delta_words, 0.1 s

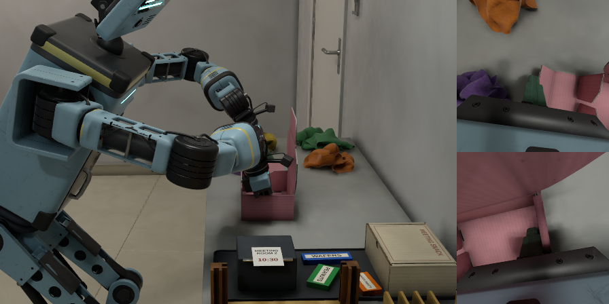R 110 645 1533, 31 95 8, 0 8 -100, 0. L 125 600 1844, 53 85 1, -1 2 -100, 0. Base. Camera 662, 0 30 95, 100 0 0

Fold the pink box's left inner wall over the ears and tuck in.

R left 1 down 11 tipaway 0 open 1 L up 8 near 19 tipnear 1 tipright 4 open 1 B500500500
